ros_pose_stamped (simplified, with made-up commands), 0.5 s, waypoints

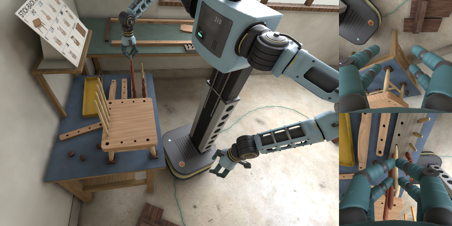R 338 -446 961, 0 -1 -100, -100 2 0, 0, tips 19 -6 130, 19 7 130, -19 11 131, -19 -11 131. L 197 380 864, 15 -15 -98, 71 71 0, 50, tips 19 33 131, 19 -33 131, -19 -33 131, -19 33 131. Base. Camera 580 531 1595, -33 -54 -77, -90 43 9
right_pose: {position: {x: 0.3380, y: -0.4464, z: 0.9609}, orientation: {x: 0.702, y: -0.712, z: 0.004, w: 0.001}}
right_gripper: {position: 0.0000}
right_thumb: {thumb_x: 0.0186, thumb_y: -0.0065, thumb_z: 0.1303}
right_index: {index_x: 0.0186, index_y: 0.0068, index_z: 0.1304}
right_middle: {middle_x: -0.0186, middle_y: 0.0111, middle_z: 0.1306}
right_ring: {ring_x: -0.0186, ring_y: -0.0113, ring_z: 0.1306}
left_pose: {position: {x: 0.1972, y: 0.3801, z: 0.8642}, orientation: {x: 0.381, y: 0.919, z: -0.040, w: 0.096}}
left_gripper: {position: 0.0496}
left_thumb: {thumb_x: 0.0186, thumb_y: 0.0331, thumb_z: 0.1313}
left_index: {index_x: 0.0186, index_y: -0.0327, index_z: 0.1313}
left_middle: {middle_x: -0.0186, middle_y: -0.0327, middle_z: 0.1313}
left_ring: {ring_x: -0.0186, ring_y: 0.0327, ring_z: 0.1313}
base: {forward: 0.0000, left: 0.0000, turn_left: 0.000}

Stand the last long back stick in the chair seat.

right_pose: {position: {x: 0.3817, y: -0.4248, z: 1.0561}, orientation: {x: 0.702, y: -0.712, z: 0.001, w: 0.001}}
right_thumb: {thumb_x: 0.0186, thumb_y: -0.0047, thumb_z: 0.1295}
right_index: {index_x: 0.0186, index_y: 0.0041, index_z: 0.1293}
right_middle: {middle_x: -0.0186, middle_y: 0.0066, middle_z: 0.1288}
right_ring: {ring_x: -0.0186, ring_y: -0.0068, ring_z: 0.1288}
left_pose: {position: {x: 0.1973, y: 0.3801, z: 0.8643}, orientation: {x: 0.381, y: 0.919, z: -0.041, w: 0.096}}
left_gripper: {position: 0.0495}
left_thumb: {thumb_x: 0.0186, thumb_y: 0.0333, thumb_z: 0.1314}
left_index: {index_x: 0.0186, index_y: -0.0329, index_z: 0.1313}
left_middle: {middle_x: -0.0186, middle_y: -0.0329, middle_z: 0.1313}
left_ring: {ring_x: -0.0186, ring_y: 0.0329, ring_z: 0.1313}
base: {forward: -0.0001, left: -0.0001, turn_left: 0.000}
